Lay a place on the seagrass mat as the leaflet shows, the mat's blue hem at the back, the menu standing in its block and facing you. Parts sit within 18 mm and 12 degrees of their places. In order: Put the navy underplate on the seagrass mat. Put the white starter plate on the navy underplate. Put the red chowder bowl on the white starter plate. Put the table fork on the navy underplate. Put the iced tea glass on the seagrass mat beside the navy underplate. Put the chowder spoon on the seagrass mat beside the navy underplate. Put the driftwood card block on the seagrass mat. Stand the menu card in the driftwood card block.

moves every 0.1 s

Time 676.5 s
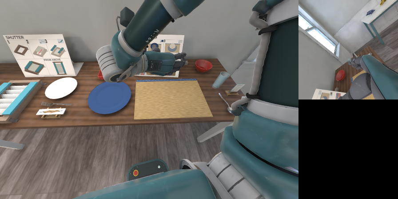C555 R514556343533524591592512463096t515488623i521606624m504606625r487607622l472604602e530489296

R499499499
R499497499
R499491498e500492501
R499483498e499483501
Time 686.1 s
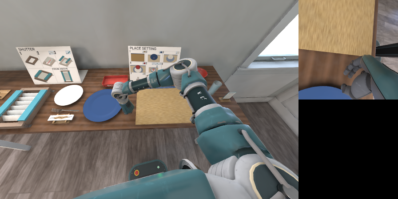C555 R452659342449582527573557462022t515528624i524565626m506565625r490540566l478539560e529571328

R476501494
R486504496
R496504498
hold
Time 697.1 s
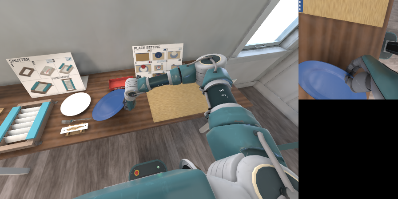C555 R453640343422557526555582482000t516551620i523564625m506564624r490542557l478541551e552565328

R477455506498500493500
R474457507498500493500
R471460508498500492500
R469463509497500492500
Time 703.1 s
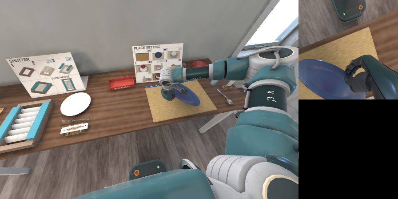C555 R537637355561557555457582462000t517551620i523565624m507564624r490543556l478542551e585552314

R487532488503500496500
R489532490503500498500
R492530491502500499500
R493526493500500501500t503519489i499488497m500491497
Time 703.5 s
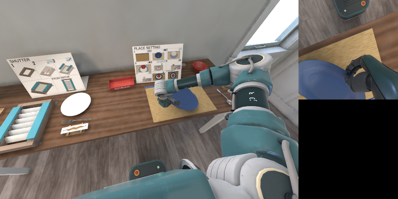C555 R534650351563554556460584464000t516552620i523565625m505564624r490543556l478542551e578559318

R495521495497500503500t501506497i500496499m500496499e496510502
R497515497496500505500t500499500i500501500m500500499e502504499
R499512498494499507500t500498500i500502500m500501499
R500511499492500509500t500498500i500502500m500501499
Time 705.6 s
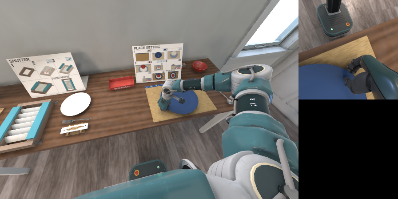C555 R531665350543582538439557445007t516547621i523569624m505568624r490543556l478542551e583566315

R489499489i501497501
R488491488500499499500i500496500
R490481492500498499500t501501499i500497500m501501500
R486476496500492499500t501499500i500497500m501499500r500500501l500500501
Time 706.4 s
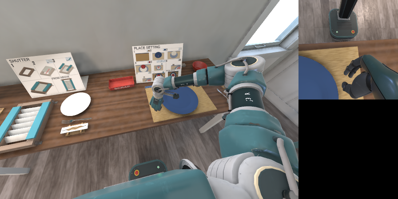C555 R515655347528581551464558427018t515532624i523565625m506566624r490540562l478540555e576562320

R460494500500469498500l501498503
R460494499500469499500r500500502
R459494499500468499500r500500502
R458494499500468499500t500499501r500500502l500500501e468496511
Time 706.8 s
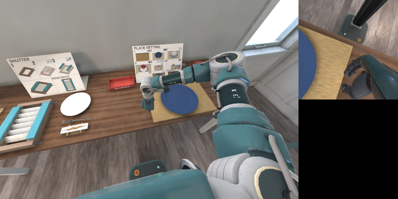C555 R500653347508581558494558419021t515529624i523565625m507566625r490540564l479538558e564562325

R456494498499469499500r500500502l500500501
R456494497499469499500
R456494496499469499500l500501501
R456495495499468499500
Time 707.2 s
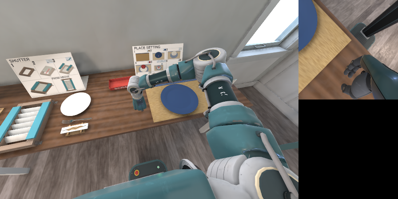C555 R479651346481582554534557425022t515528625i523565625m507566625r490540566l478539559e550561328

R455495495499468500500
R454495494498468500500
R454495493498469500500
R455495492499469500500
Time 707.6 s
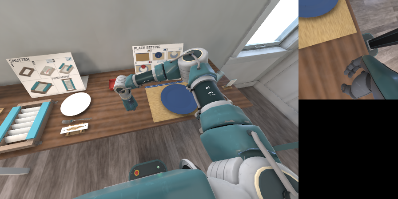C555 R460649344460583538563555446022t515528625i523565625m507566625r490540566l478539559e536562329

R456495492499469500500
R461495492499473500500
R468496494499478500500
R478497495499485500500
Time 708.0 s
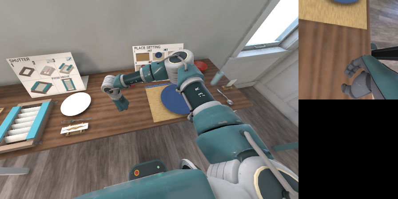C555 R446647341449584520578555470022t515528625i523565625m507566625r490540566l478539559e525562329

R487498497500491500500
R494499498500496500500
hold
hold
hold
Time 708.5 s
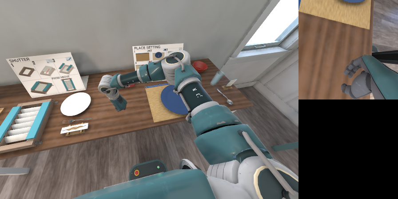C555 R443647340448584517580555474022t515528625i523565625m507566625r490540566l478539559e522563328

B501503500
B504511500
B509524500
B514537500
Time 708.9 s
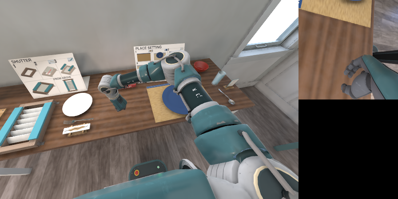C555 R442647340448583517579555474022t515529625i523565625m507566625r490540566l478539559e521563328

B518548500
B521556500
B523562500
B524564500
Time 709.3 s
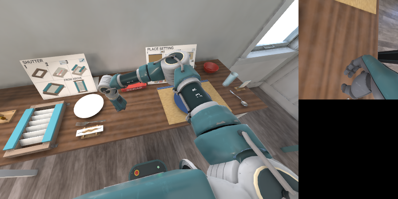C555 R443647340448584517580555474022t515528625i523565625m507566625r490540566l478539559e524563328

B523563500
B522559500
B520553500
B517545500
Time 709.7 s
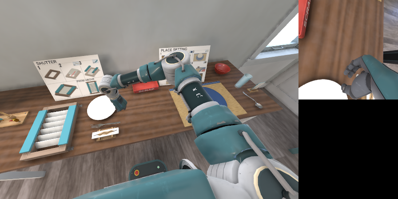C555 R444647340448584517580555474022t515528625i523565625m507566625r490540566l478539559e522563328

B513534500
B508522499
hold
hold
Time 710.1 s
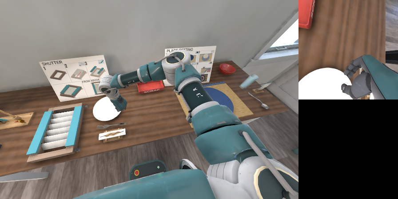C555 R444647340448584517580554474022t515528625i523565625m507566625r490540566l478539559e523563328

hold
hold
hold
hold
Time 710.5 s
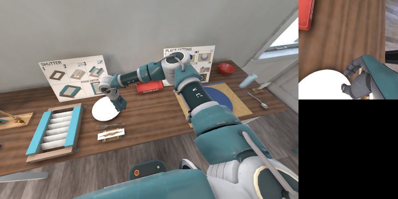C555 R443647340448584517580555474022t515528625i523565625m507566625r490540566l478539559e522563328

hold
hold
hold
R499509498
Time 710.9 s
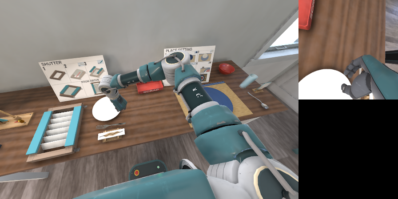C555 R443647340448584517580555474022t515528625i523565625m507566625r490540566l478539559e522563328

R498519496
R497526496
R498526497
R499522499
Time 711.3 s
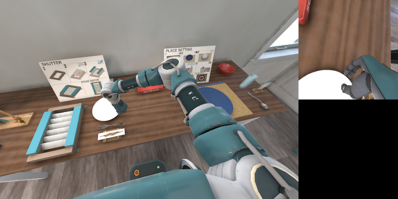C555 R443657339448584517580555474022t515528625i523565625m507566625r490540566l478539559e520568327

R500516498
R500508499
hold
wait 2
R500500499
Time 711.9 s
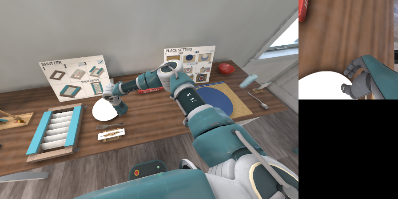C555 R443660339448584517580555474022t515528625i523565625m507566625r490540566l478539559e519571327

R500502499
R500504499500500499500
R500505499
R500505499
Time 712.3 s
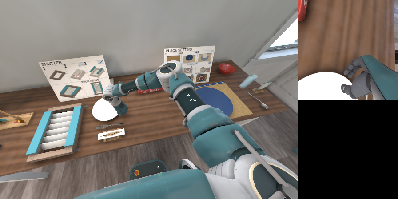C555 R443662339449584517580554474022t515528625i523565625m507566625r490540566l478539559e518572326

R500505499
R499505499
R499504499
R500504499
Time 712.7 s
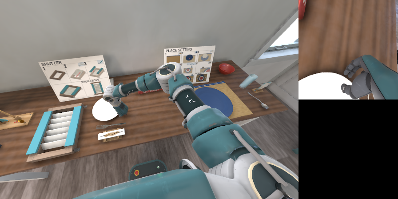C555 R443664339449584517580554474022t515528625i523565625m507566625r490540566l478539559e518573326

R500504499
R500505499
R500504499
R500504499
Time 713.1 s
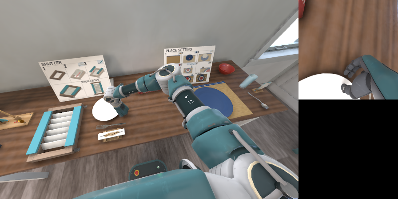C555 R443666339449584517580554474022t515528625i523565625m507566625r490540566l478539559e517574326

R499503499
R499503499
R500503498
R500504498
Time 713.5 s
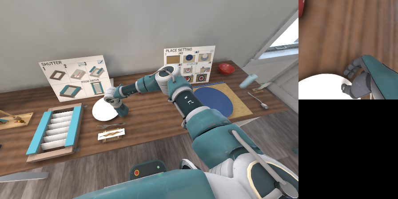C555 R443667339449584517580554474021t515528625i523565625m507564625r490540566l478539559e517575326

R499500499i501500500
R499499499
hold
Rm500502501
hold
Rm499502501
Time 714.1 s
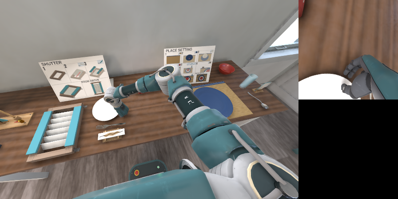C555 R443667339449584517580554474021t515528625i524565625m507565625r490540566l478539559e517575326

R498500499
R485500503
R470499508500500501500e477517489
R473497507502500507500m500501500
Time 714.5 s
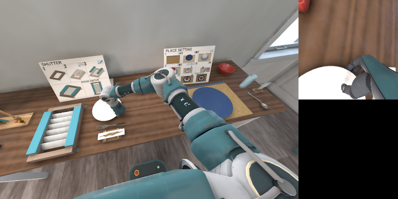C555 R436667341448584516580555474022t515528625i524566625m506566626r490540566l478539559e512577324

R489495503505500514500
R501492500507500518500i499499500m501500499
R504492498507500519500
R503491498506500519500i499498500
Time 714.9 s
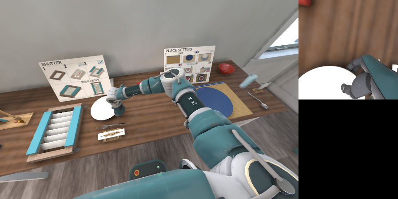C555 R434664342430567523564574480023t515528625i524567626m506566625r490540566l478539559e522579326

R501492498505500517500t500504500i500499500m500498500
R500494498503500511500t500506500m500495500
Rt500506499m499500500
Rt500506500m500501500
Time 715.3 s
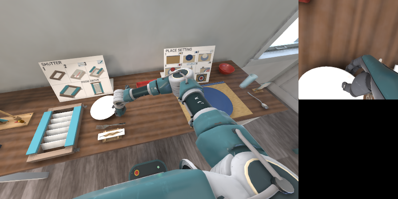C555 R434661342422556526554583482017t515534624i524566626m506566626r490540566l478539559e531580326

Rt500505500
hold
Rt500505500
Rt500505500
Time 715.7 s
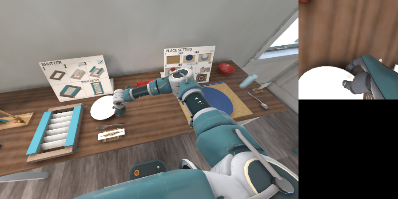C555 R434662342422557526554582482012t515540625i524567626m506567626r490540566l478539559e531580326

Rt500502499i500497499m500498499
Rt501511495i499492498m499493497r500500498l501500499
Rt503523488i498485495m499487494r500500497l501500497
Rt505531482i497481494m499483493r500500497
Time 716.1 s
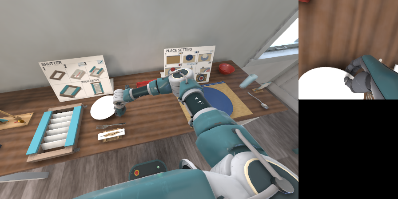C555 R434662342422557526554582482000t516548621i523562624m506562623r490540564l479539557e531580326

Rt504526485i498484494r500500497l501500497
Rr500500497
Rr500500497l501501498
Rr500500497l500500498
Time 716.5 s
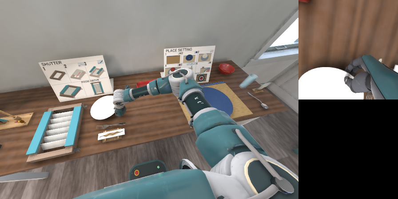C555 R434662342422557526554582482000t516549621i524562625m506561624r490540561l479540555e531580326

Rl500500498
Rr500501497l500500498
hold
hold
R496488500501500501500r500501499l500501499
